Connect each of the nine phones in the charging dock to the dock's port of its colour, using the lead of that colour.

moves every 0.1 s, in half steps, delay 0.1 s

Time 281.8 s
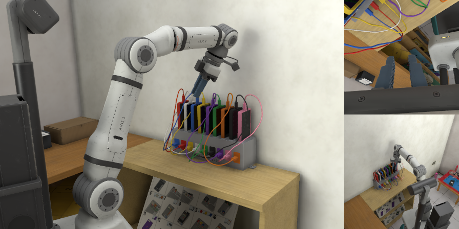C514 R523563571453587516510524403021e479521504

R515488527507538513500
R518488530505538512500
R518488533505538512500
R519488536505540512500
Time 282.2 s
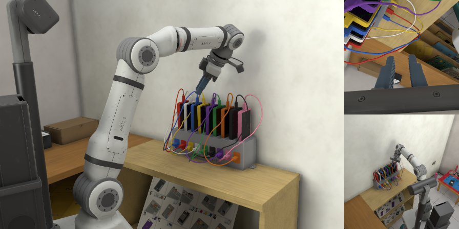C514 R527561577453582532482527405021e480521504

R521490537502540513500
R523492540501538514500
R523494545499538513500
R525502550498538512500
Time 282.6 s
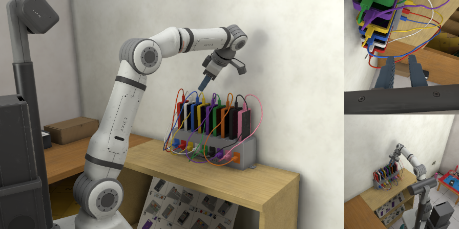C514 R531559584455578544458525413021e482522504

R526510556495538513500
R524526559491534516500
R520538559489530517500
R510544549490520515500
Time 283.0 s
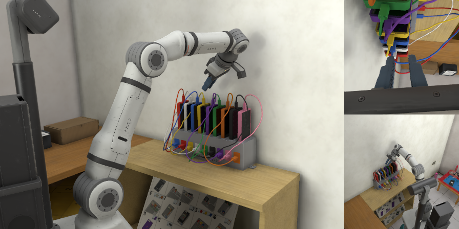C514 R536563595459576550436515425021e486524508

R501542530491512511500
R498526512
R498510503497502501500
hold
